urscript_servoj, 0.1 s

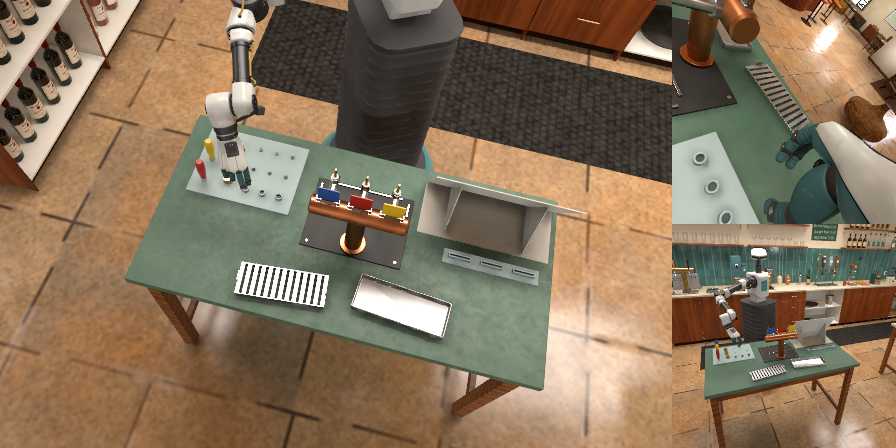R joints -14 79 79 94 -39 -19, 391 -633 154, -1 2 -100, 100 3 -1, 42, tips 15 18 124, 24 75 125, 7 76 125, -10 40 66, -22 39 60. Torso joints 437. Base. Camera 1274 -680 1552, -42 17 -89, 27 96 6
servoj([-0.2423, 1.3821, 1.3858, 1.6489, -0.6852, -0.3363])
rq_move(143)
set_thumb([0.015, 0.018, 0.124])
set_index([0.024, 0.075, 0.125])
set_middle([0.007, 0.076, 0.125])
set_ring([-0.010, 0.040, 0.066])
set_little([-0.022, 0.039, 0.060])
set_torso([0.437])
set_base([0.000, 0.000, 0.0000])

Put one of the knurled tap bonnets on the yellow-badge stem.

servoj([-0.3207, 1.3708, 1.2699, 1.8653, -0.6346, -0.6172])
rq_move(142)
set_index([0.024, 0.076, 0.125])
set_little([-0.021, 0.039, 0.059])
set_base([0.000, 0.000, -0.0002])
